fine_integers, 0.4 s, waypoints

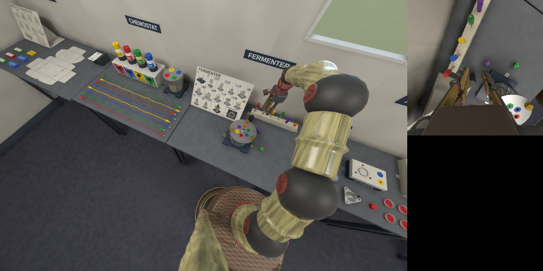R 708 50 970, -2 0 -100, -88 -47 1, 33. Base. Camera 37 217 1722, 40 17 -90, 40 -92 0
70809,4978,96973,26823,-16175,-192,3324,0,0,0

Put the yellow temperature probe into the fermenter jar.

78203,-1292,95464,26962,-16043,-127,3324,-1,-5,2
